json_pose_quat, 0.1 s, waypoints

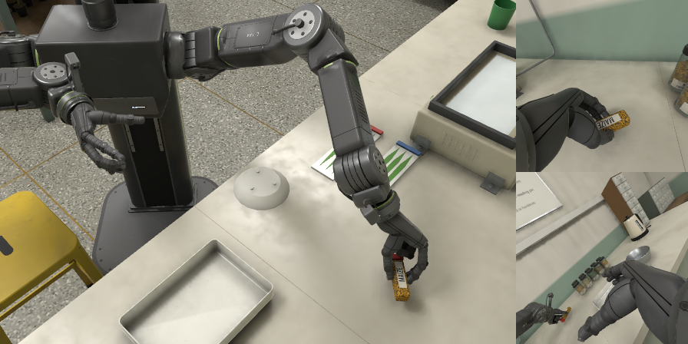R 420 108 201, 21 97 -16, 98 -21 0, 81, tips 13 -10 103, 18 89 104, 3 90 105, -11 90 102, -24 88 86. L 610 565 42, 49 -12 -86, -10 -99 9, 17, tips 13 -24 104, 20 -53 105, 5 -54 105, -8 -33 52, -17 -33 47. Camera 1011 301 754, -67 3 -74, 4 100 0
{"right": {"position": [0.420, 0.108, 0.201], "rotation": [0.408, -0.593, -0.479, -0.503], "gripper": 0.081, "thumb": [0.013, -0.010, 0.103], "index": [0.018, 0.089, 0.104], "middle": [0.003, 0.090, 0.105], "ring": [-0.011, 0.090, 0.102], "little": [-0.024, 0.088, 0.086]}, "left": {"position": [0.610, 0.565, 0.042], "rotation": [0.054, 0.965, -0.035, 0.255], "gripper": 0.017, "thumb": [0.013, -0.024, 0.104], "index": [0.020, -0.053, 0.105], "middle": [0.005, -0.054, 0.105], "ring": [-0.008, -0.033, 0.052], "little": [-0.017, -0.033, 0.047]}}

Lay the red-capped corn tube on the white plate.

{"right": {"rotation": [0.408, -0.592, -0.479, -0.504]}, "left": {"position": [0.557, 0.517, 0.092], "rotation": [0.095, 0.947, -0.187, 0.243], "gripper": 0.003, "thumb": [0.014, -0.039, 0.100], "index": [0.019, -0.046, 0.102], "middle": [0.004, -0.046, 0.102], "ring": [-0.008, -0.033, 0.049], "little": [-0.017, -0.033, 0.044]}}
